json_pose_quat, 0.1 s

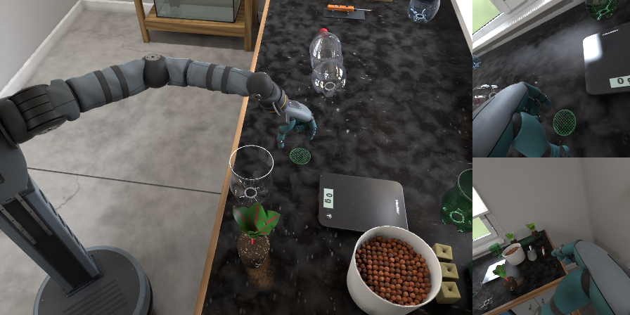R 395 -70 397, -10 84 -54, 98 17 9, 96, tips 15 -12 123, 21 106 124, 4 106 125, -13 107 122, -28 104 102. L 303 718 90, 7 -3 -100, -29 -96 1, 49, tips 15 -3 124, 15 -90 125, 6 -44 75, -10 -40 66, -21 -39 59. Camera 767 203 849, -52 36 -78, 58 81 -2
{"right": {"position": [0.395, -0.070, 0.397], "rotation": [0.341, -0.548, -0.685, -0.339], "gripper": 0.096, "thumb": [0.015, -0.012, 0.123], "index": [0.021, 0.106, 0.124], "middle": [0.004, 0.106, 0.125], "ring": [-0.013, 0.107, 0.122], "little": [-0.028, 0.104, 0.102]}, "left": {"position": [0.303, 0.718, 0.090], "rotation": [0.012, 0.989, -0.146, 0.038], "gripper": 0.049, "thumb": [0.015, -0.003, 0.124], "index": [0.015, -0.090, 0.125], "middle": [0.006, -0.044, 0.075], "ring": [-0.010, -0.040, 0.066], "little": [-0.021, -0.039, 0.059]}}

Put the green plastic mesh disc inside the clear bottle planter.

{"right": {"rotation": [0.341, -0.547, -0.685, -0.339]}, "left": {"position": [0.303, 0.736, 0.062], "rotation": [0.005, 0.990, -0.137, 0.017], "gripper": 0.048, "little": [-0.021, -0.040, 0.059]}}
